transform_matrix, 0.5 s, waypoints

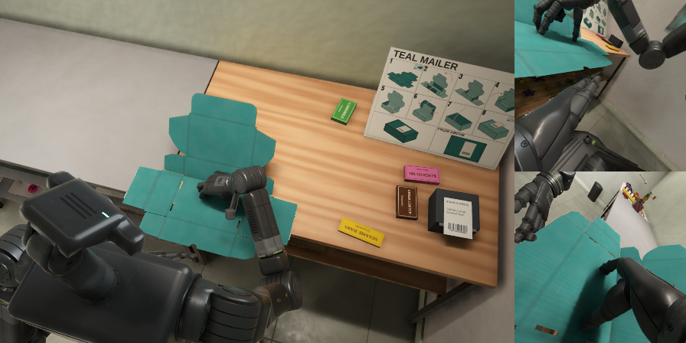R 394 -28 795, 5 3 -100, 6 100 3, 96, tips 15 -11 123, 24 104 125, 7 103 125, -10 40 66, -21 39 60. L 122 39 739, -52 -73 -44, -83 56 3, 29, tips 56 -104 74, 27 -143 97, 4 -153 102, -18 -145 97, -40 -123 85. Base. Camera -88 -335 1969, 45 16 -88, 28 -96 -4
right matrix: -0.996 0.065 0.053 0.394 0.066 0.997 0.027 -0.028 -0.051 0.031 -0.998 0.795; gripper: 0.096; thumb: 0.015 -0.011 0.123; index: 0.024 0.104 0.125; middle: 0.007 0.103 0.125; ring: -0.010 0.040 0.066; little: -0.021 0.039 0.060
left matrix: -0.229 -0.825 -0.516 0.122 -0.377 0.564 -0.734 0.039 0.897 0.026 -0.441 0.739; gripper: 0.029; thumb: 0.056 -0.104 0.074; index: 0.027 -0.143 0.097; middle: 0.004 -0.153 0.102; ring: -0.018 -0.145 0.097; little: -0.040 -0.123 0.085
base: 0.000 0.000 0.000

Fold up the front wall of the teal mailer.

right matrix: -0.996 0.065 0.053 0.396 0.066 0.997 0.027 -0.028 -0.051 0.031 -0.998 0.795; gripper: 0.083; thumb: 0.015 -0.003 0.125; index: 0.024 0.102 0.126; middle: 0.006 0.104 0.127
left matrix: -0.230 -0.825 -0.516 0.119 -0.377 0.564 -0.734 0.042 0.897 0.026 -0.441 0.743; gripper: 0.028
base: 0.001 0.000 0.000
